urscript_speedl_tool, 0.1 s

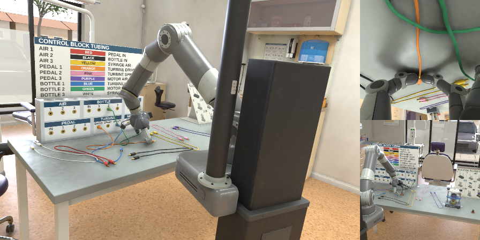R -121 436 1264, 36 90 24, -35 -11 93, 5, tips 0 -16 157, 30 126 155, 0 13 161, -30 126 155. Base. Camera 1283, 2 24 97, 100 -10 0

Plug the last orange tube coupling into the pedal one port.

speedl(in_tool([-0.028, 0.003, -0.065, 0.00, 0.00, 0.00]), a=5)
rq_move(255)
set_thumb([0.000, 0.000, 0.000])
set_index([0.000, 0.000, 0.000])
set_middle([0.000, 0.000, 0.000])
set_ring([0.000, 0.000, 0.000])
set_base([0.000, 0.000, 0.00])
